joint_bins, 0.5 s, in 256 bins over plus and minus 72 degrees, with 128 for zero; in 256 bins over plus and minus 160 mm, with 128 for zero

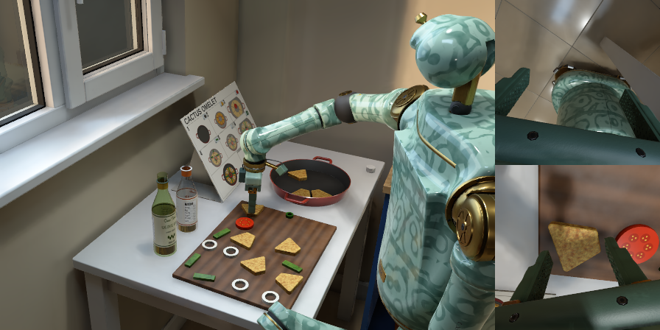R joints 50 66 -64 86 97 -85 45, 443 -460 809, 1 -1 -100, 3 100 -1, 64. L joints 7 -2 -12 98 40 -122 53, 377 165 710, 0 0 -100, 0 -100 0, 110. Torso joints 336. Base. Camera 442 931 1662, 1 -89 -46, -100 -4 4

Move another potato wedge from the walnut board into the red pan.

126 125 127 123 126 131 124 149 128 128 128 128 128 128 128 255 128 128 128 128
